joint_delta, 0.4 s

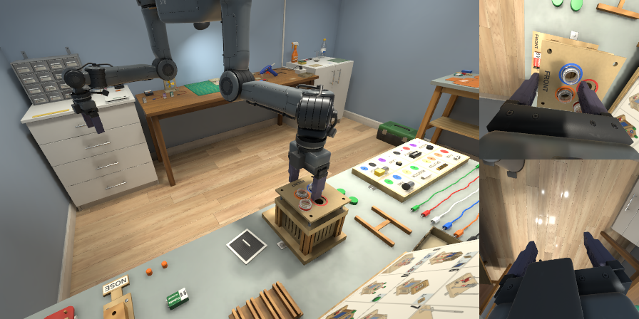R joints -5 -2 12 105 -5 -99 -8, 393 -314 173, 0 0 -100, 0 -100 0, 94. L joints 10 -1 86 95 -67 -101 -39, 199 578 159, 0 0 -100, 35 94 0, 76. Torso joints 654. Base. Camera 664 773 565, -62 -57 -54, -65 76 -5

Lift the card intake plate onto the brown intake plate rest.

L493504499498525506475494 B500500500
